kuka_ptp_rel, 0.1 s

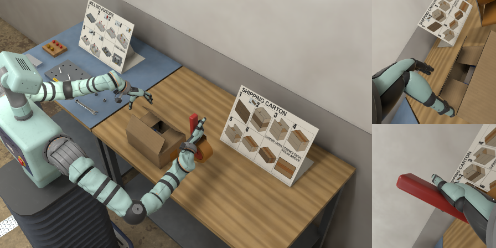R joints 11 61 -14 93 9 26 147, 526 -350 334, 36 86 37, 93 -36 -7, 0, tips 55 80 66, 18 39 70, 4 38 63. L joints 56 13 -40 97 63 -109 73, 491 -46 235, 3 -1 -100, -90 43 -3, 81, tips 13 11 103, 17 -89 104, 3 -90 105. Torso joints 373. Base. Camera -313 -1283 1643, 45 52 -73, 72 -69 -5

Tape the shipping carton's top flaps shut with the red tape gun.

R: PTP_REL {A1 0.03, A2 -0.61, A3 -0.03, A4 0.66, A5 0.12, A6 -0.93, A7 -0.27}
L: PTP_REL {A1 -0.27, A2 -0.14, A3 -0.35, A4 -0.31, A5 -0.68, A6 0.74, A7 -0.29}
